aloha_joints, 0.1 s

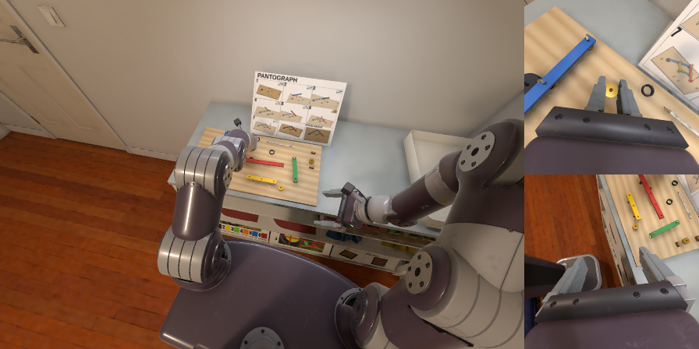R joints 8 16 31 127 86 43 -2, 336 -72 211, 13 67 -73, 99 -4 14, 94. L joints 8 57 59 22 91 -20 110, 650 348 49, 57 42 -71, 59 -80 0, 23. Torso joints 760. Base. Head 19 57. Camera 10 23 842, 51 18 -84, 33 -95 0
[0.141, 0.993, 1.033, 0.391, 1.582, -0.340, 1.925, 0.25, 0.132, 0.271, 0.540, 2.216, 1.508, 0.750, -0.036, 1.00, 0.760, 0.000, 0.000, 0.000, 0.332, 0.996]

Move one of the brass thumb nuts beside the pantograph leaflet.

[0.141, 0.882, 1.041, 0.484, 1.617, -0.343, 1.890, 0.00, 0.132, 0.271, 0.540, 2.217, 1.508, 0.750, -0.036, 1.00, 0.760, 0.000, 0.000, 0.000, 0.333, 0.996]
